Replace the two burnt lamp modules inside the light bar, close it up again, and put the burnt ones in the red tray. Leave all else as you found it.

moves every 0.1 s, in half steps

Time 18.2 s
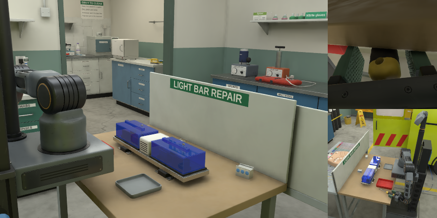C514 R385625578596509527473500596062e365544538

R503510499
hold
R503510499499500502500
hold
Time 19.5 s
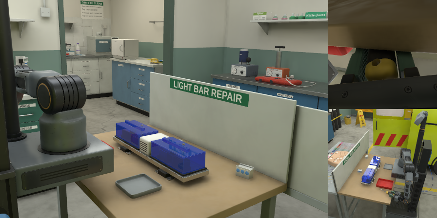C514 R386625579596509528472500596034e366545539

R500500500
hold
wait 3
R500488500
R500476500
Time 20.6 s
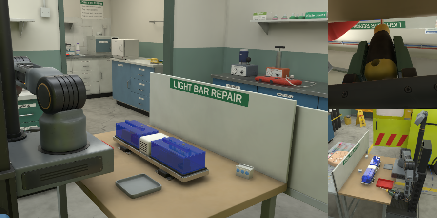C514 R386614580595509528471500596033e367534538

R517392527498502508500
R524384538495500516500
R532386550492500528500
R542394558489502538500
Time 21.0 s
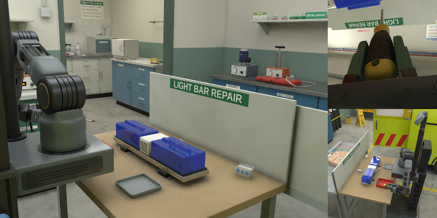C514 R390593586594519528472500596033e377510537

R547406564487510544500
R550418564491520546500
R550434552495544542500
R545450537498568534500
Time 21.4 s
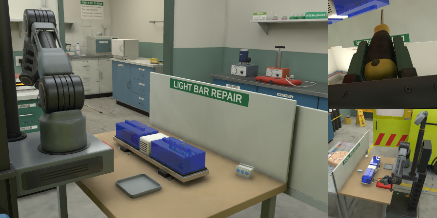C514 R402573600584553509490499599033e394496537

R540462527502588527500
R537468520506600525500
R536472515511604523500
R536474515515604518500
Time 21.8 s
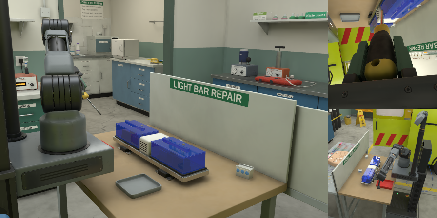C514 R410566605559569459557500582033e404504548

R538476514517604515500
R539478512520604513500
R541478509523604509500
R545480507525604506500
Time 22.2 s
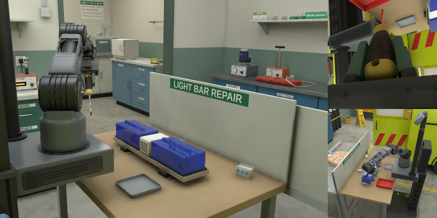C514 R418561607511581442598499519033e418507553

R546482505524604499500
R549484500523604493500
R551488496522604490500
R554490496520606486500
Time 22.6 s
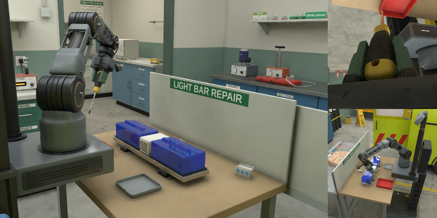C514 R429558608476590464583500445033e430495543

R556492492516606482500
R558494489514604478500
R559496487509604477500
R561498486503604476500
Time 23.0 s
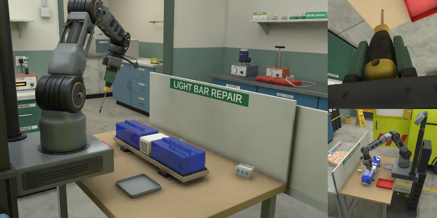C514 R441557605474596495520500402033e434483530

R563500485499604476500
R565502486494604475500
R563504489490600478500
R555504494488592481500
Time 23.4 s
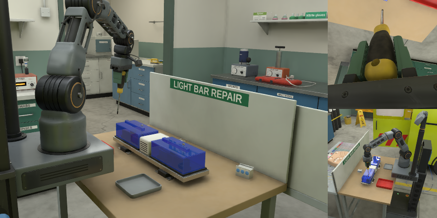C514 R453557603490599504455500411033e435480524

R542504497489570487500
R526502500494546491500
R514502499496524495500
R504500500498508499500
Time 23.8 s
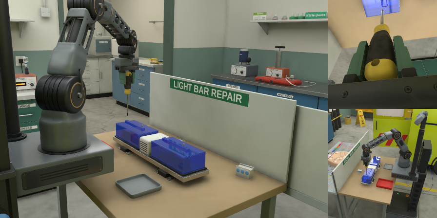C514 R461558602501600500419501441033e436481526

hold
hold
R510500495500512500500
R522502488500530500500
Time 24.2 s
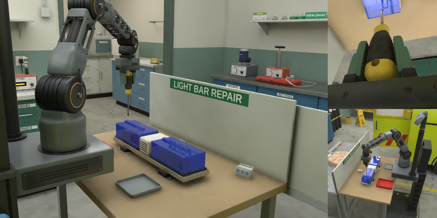C514 R462558601501600500415500447033e436481526

R541504478500556500500
R553506471500576500500
R559512468500584500500
R556516471500582500500
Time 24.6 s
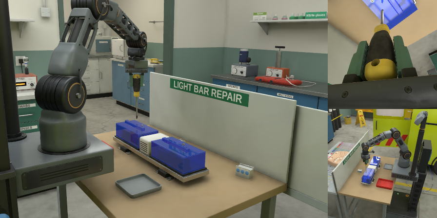C514 R473560595500600500400500499033e440481523

R541516478500564500500
R524514487500542500500
R509510494500520500500
R501510498
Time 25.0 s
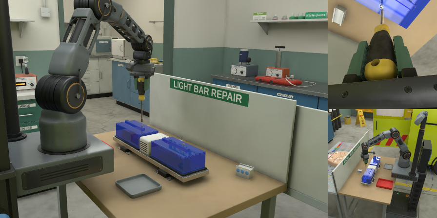C514 R478563593500600500403500525033e442481523

R500518500
R500524500
R500516500
R500510500
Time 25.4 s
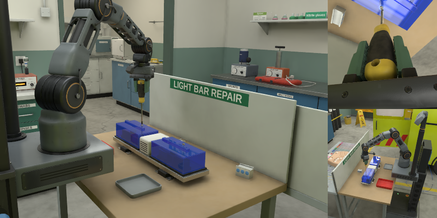C514 R478566593500600500403500525033e443481524

hold
hold
R500508500500452500500
R500506500500402500500
R500506500500380500500
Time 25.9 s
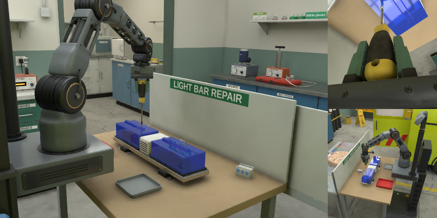C514 R478566593500600500402500481033e443482524

R498506499500378500500
R498506499501378498500
R498506499500378500500
R500506500500378500500
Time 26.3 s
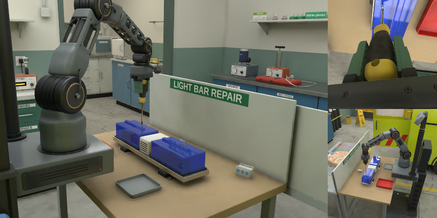C514 R478566593501600500453500412033e442481524

R500506500500386500500
R500506500500428500500
R500506500499472502500
hold
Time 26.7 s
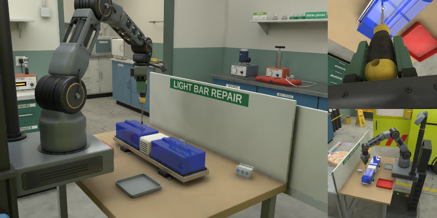C514 R478566593501600500494500400033e442481524

hold
R498498499
R498490499500508500500
R500488500500548500500
R501494498500594500500
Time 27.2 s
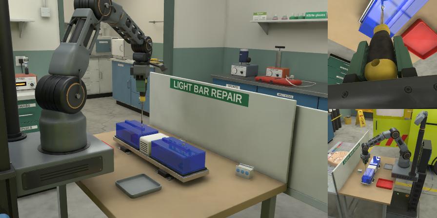C514 R478564593500600500480500402033e442481523

R501500498500616500500
R500500500500618500500
R500498500502618501500
R500498500502620501500
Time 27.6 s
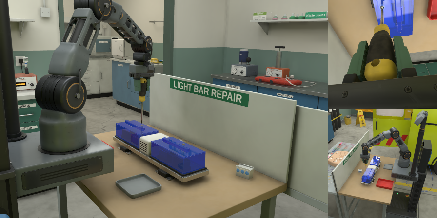C514 R478564593500600500413500451033e442481523

R502500501500620500500
R502502501499612502500
R500510500500570500500
R500516500500526500500
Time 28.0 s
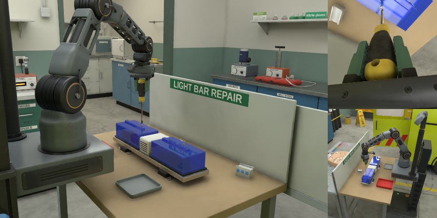C514 R478565593500600500402500520033e442481523

R500514500
hold
hold
R499506502502452501500
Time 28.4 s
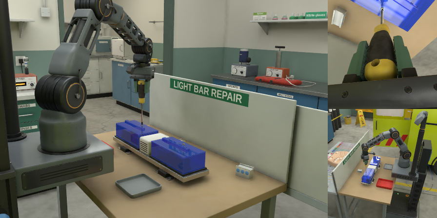C514 R478566593500600499403500525033e443482524

R499506502502402501500
R499506502502380501500
R498506499502378501500
R498506499502378501500
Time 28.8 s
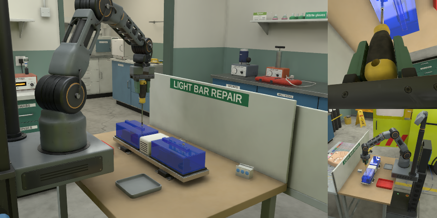C514 R478566592500600499413500450033e443481524

R498506499502378501500
R500504500500378500500
R500504500500386500500
R500504500500426500500
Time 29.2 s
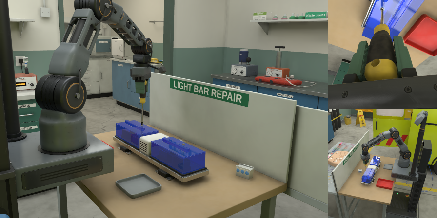C514 R478566592501600500473500404033e442481524

hold
hold
hold
R500504500500452500500
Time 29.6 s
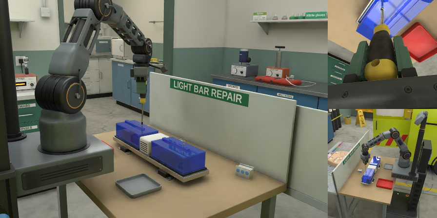C514 R478566592501600500494500400033e442481524

R500504500500408500500
R500504500500390500500
R500504500500388500500
R500504500500386500500
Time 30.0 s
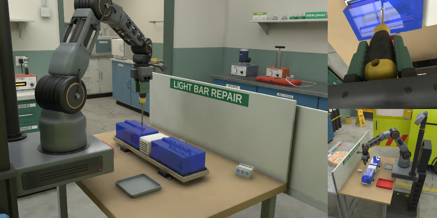C514 R478566592501600500562500421033e442481523

R502504501500388500500
R502504501500388500500
R502504501500386500500
R502504501500386500500
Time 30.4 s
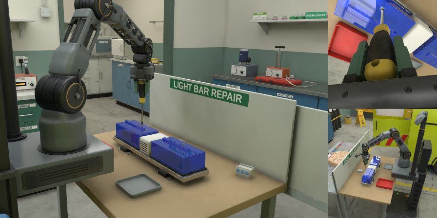C514 R478566592500600500598500481033e443481523

R502504501500388500500
R502504501500388500500
R500504500501388498500
R500504500501388498500
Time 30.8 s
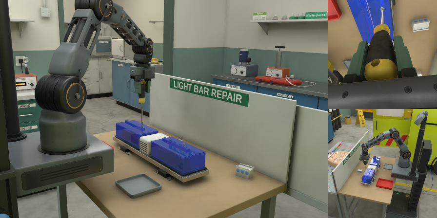C514 R478566592500600500581500559033e443481524

R502504501500388500500
R501504503500386500500
R501504503501386498500
R499504502501388498500
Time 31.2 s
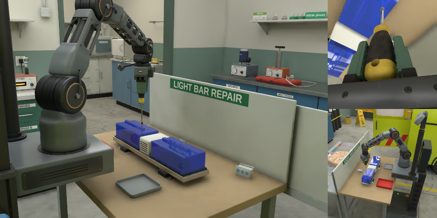C514 R478566592500600500502500600033e443482524

R499504502501388498500
R499504502500386500500
R500504500502394501500
R502504501502432501500
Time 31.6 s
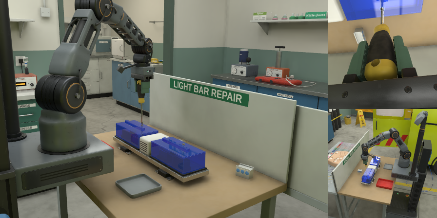C514 R478566593500600499430501571033e443482524

hold
hold
hold
R500498500
R498494499501506498500
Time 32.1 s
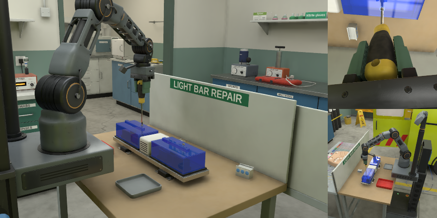C514 R478566593500600499422500563033e443482524

R498492499501548498500
R500496500502592501500
R501498498501614503500
R501500498499618502500
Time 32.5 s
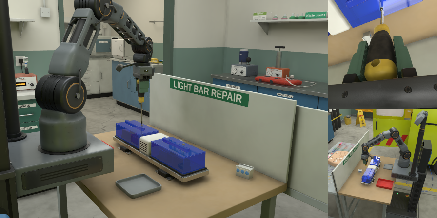C514 R478565592500600500468500595033e443481523

R500500500498618499500
R500500500500616500500
R500498500500616500500
R501498498499618502500
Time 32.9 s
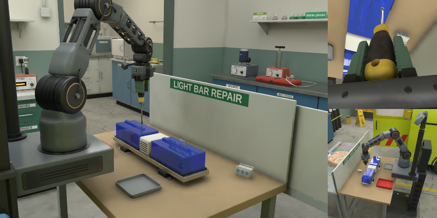C514 R478565592500600500551500586033e442481523

R500500500499618502500
R500500500500618500500
R500500500500618500500
R500500500500618500500
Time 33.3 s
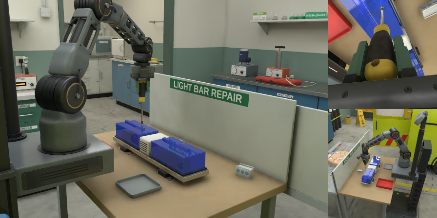C514 R478565592500600500596500527033e442481523

R500500500500618500500
R500498500500618500500
R500498500502620501500
R500500500502620501500
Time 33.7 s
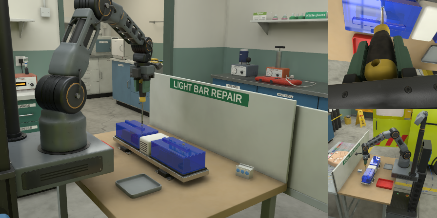C514 R478565592500600500583500444033e442481523

R501500498499618502500
R500498500499618502500
R500500500500618500500
R498500499500618500500
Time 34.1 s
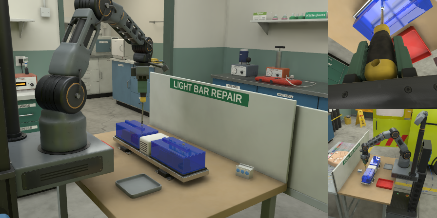C514 R478565592500600500499500400033e443481523

R500500500500618500500
R500500500500610500500
R500504500500570500500
R500508500500518500500
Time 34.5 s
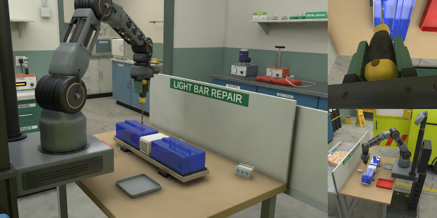C514 R478566592500600500433500426033e442481523

R500508500500456500500
R500504500500408500500
R500504500500386500500
R500504500500380500500
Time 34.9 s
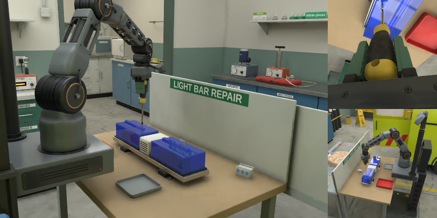C514 R478566592500600500469500405033e443481524

R500504500500380500500
R500504500500380500500
R500504500500380500500
R500504500500380500500
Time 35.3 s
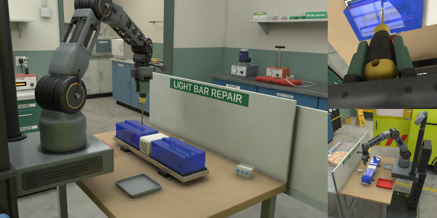C514 R478566592500600500553500415033e443481524

R500504500500380500500
R500504500500378500500
R500504500500378500500
R500504500500380500500
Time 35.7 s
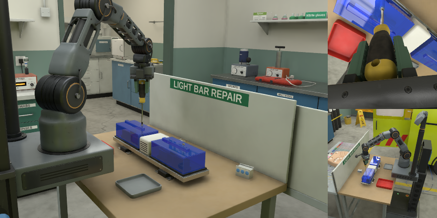C514 R478566592500600500600500497033e443481524

R500504500500380500500
R500504500500380500500
R500504500500380500500
R500504500500380500500
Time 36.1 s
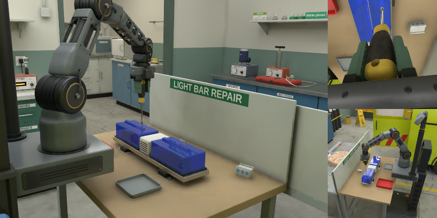C514 R478566592500600500575500566033e443481524

R500504500500380500500
R500504500500380500500
R500504500500380500500
R500504500500378500500
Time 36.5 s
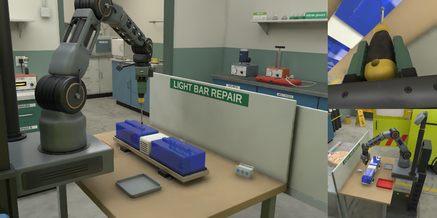C514 R478566592500600500498500600033e443481524

R500504500500378500500
R500504500500388500500
R500504500500428500500
hold
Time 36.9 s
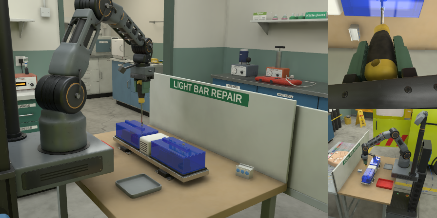C514 R478566592500600500424500565033e443481524

R500504500500494500500
hold
hold
R500498500
R500494500500506500500
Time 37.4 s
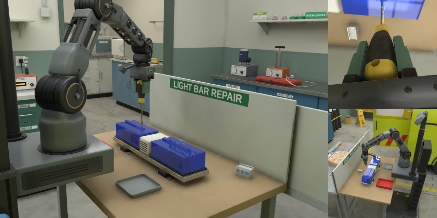C514 R478566592500600500422500563033e443481524

R500494500500548500500
R500496500500592500500
R500498500500614500500
R500498500500618500500
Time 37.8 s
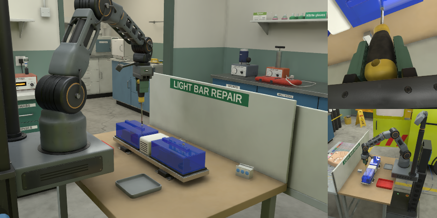C514 R478565592500600500467500595033e442481523

R501500498500618500500
R501500498502618501500
R500500500502618501500
R500498500499618502500
